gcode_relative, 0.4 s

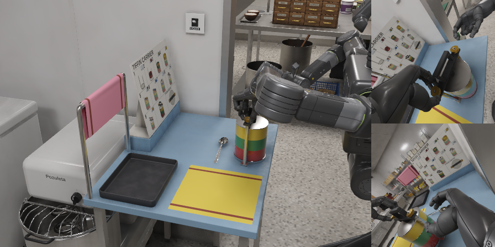R 363 -198 988, 13 97 -21, 99 -13 0, 40, tips 15 20 124, 24 75 125, 6 74 125, -10 41 66, -21 39 59. L 394 28 1020, 0 0 -100, -71 70 0, 19, tips 15 -28 124, 24 -62 125, 6 -62 125, -10 -43 56, -22 -41 51. Base. Camera 234 1314 1642, 26 -85 -45, -96 -29 0

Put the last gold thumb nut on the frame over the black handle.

T1 G91 G1 X-0.3 Y0.1 Z0.1 A0.0 B0.0 C0.0 S40.1
T2 G91 G1 X0.0 Y0.0 Z0.0 A0.0 B0.0 C0.0 S29.3
T2 M100 (thumb) -0.3 17.8 3.8
T2 M100 (index) 1.6 -13.5 2.6
T2 M100 (middle) 0.0 -13.2 3.4
